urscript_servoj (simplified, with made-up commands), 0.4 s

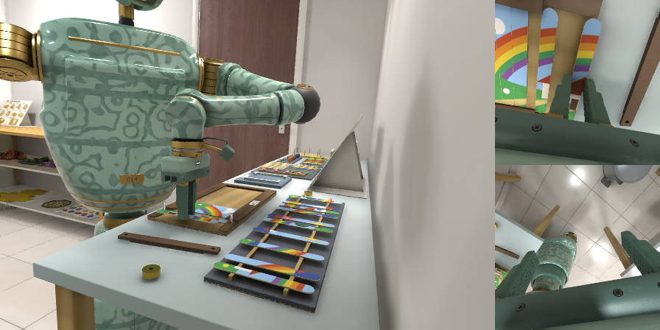R joints 124 52 -93 81 -130 138 158, 529 -355 324, 0 0 -100, 0 -100 0, 110. L joints 86 29 -97 123 103 -103 -13, 364 80 34, 0 0 -100, 63 -77 0, 17. Torso joints 273. Base. Camera 946 -106 240, -86 48 -16, 48 87 5
right: servoj([2.1706, 0.9097, -1.6225, 1.4204, -2.2717, 2.4142, 2.7603])
right: rq_move(0)
left: servoj([1.4998, 0.5050, -1.6973, 2.1392, 1.8048, -1.7901, -0.2348])
left: rq_move(215)
set_torso([0.273])
set_base([0.000, 0.000, 0.0000])

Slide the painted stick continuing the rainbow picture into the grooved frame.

left: servoj([1.4658, 0.5045, -1.7073, 2.1235, 1.7572, -1.7736, -0.2499])
left: rq_move(226)
set_base([0.000, 0.000, -0.0002])
